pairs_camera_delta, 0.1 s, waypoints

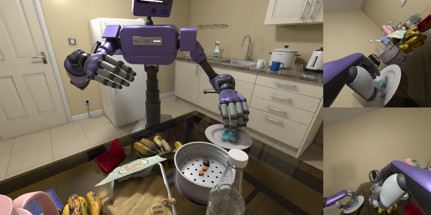R -158 -158 784, 88 44 21, 21 4 -98, 60, tips 26 39 217, 37 125 219, 7 125 219, -22 126 213, -49 129 191. L 367 113 869, 3 99 -12, 25 10 96, 56, tips 26 -40 218, 37 -123 219, 7 -123 219, -22 -124 213, -48 -127 191. Camera 1272, 0 -91 -42

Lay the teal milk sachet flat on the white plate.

R: position x=+0 y=-1 z=-1 grip=-1 thumb thumb_x=+0 thumb_y=+0 thumb_z=+0 index index_x=+0 index_y=+0 index_z=+0 middle middle_x=+0 middle_y=+0 middle_z=+0 little little_x=+0 little_y=+0 little_z=+0 | L: position x=+2 y=-4 z=+2 grip=+2 thumb thumb_x=+0 thumb_y=+2 thumb_z=+0 index index_x=+0 index_y=+0 index_z=+0 middle middle_x=+0 middle_y=-1 middle_z=+0 ring ring_x=+0 ring_y=+0 ring_z=+0 little little_x=+0 little_y=+1 little_z=+0
